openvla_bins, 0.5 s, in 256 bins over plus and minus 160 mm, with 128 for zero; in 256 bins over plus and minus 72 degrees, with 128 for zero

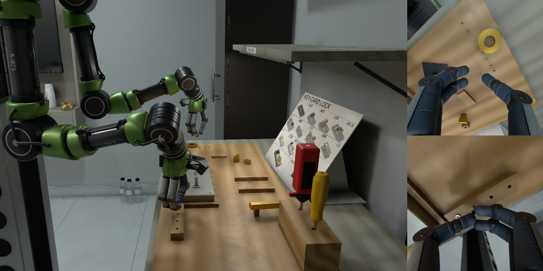R -71 182 876, -4 98 18, -38 15 -91, 0, tips 0 -8 129, 12 9 132, -12 4 129. L -24 -15 1423, 0 96 28, 61 -22 76, 21, tips 0 20 145, 12 -19 146, -12 -19 146. Base. Camera 465, 0 -96 -27

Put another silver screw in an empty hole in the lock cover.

128 115 127 128 128 128 1 128 128 128 128 128 128 128 128 128 128 128 128 128 128 128 43 128 128 128 128 128 128 128 128 128 128 128 128
